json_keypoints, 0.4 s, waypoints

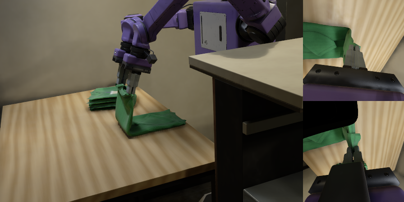R 503 -66 173, 34 0 -94, 94 0 34, 8. L 503 62 173, 34 0 -94, 94 0 34, 3. Base. Camera 820 1208 526, -31 -90 -32, -93 35 -8
{"right": {"points": [461.9, -66.1, 286.3, 489.8, -65.9, 168.7, 515.9, -65.8, 178.2]}, "left": {"points": [461.6, 62.1, 286.0, 513.5, 62.2, 177.2, 491.7, 62.2, 169.3]}, "base": [0.0, 0.0, 0.000]}

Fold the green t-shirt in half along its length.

{"right": {"points": [495.2, -65.9, 286.5, 523.5, -65.6, 169.1, 549.8, -65.6, 178.8]}, "left": {"points": [495.9, 62.1, 287.0, 547.9, 62.2, 178.3, 527.1, 62.2, 170.6]}, "base": [-29.5, 0.0, -0.001]}
